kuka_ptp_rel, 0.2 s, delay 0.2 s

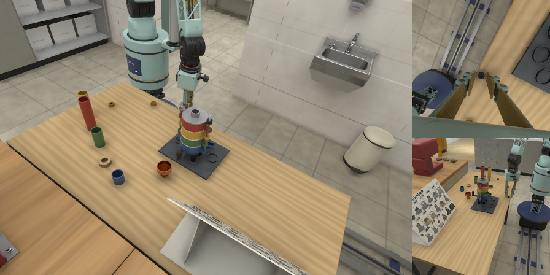R joints -62 41 118 0 22 -48, 345 593 30, 0 -1 -100, 94 34 0, 36. Torso joints 83. Base. Camera 1126 1112 774, -64 -32 -70, -54 83 11

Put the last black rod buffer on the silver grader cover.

PTP_REL {A1 0.01, A2 0.07, A3 0.02, A4 0.00, A5 -0.09, A6 -0.01}
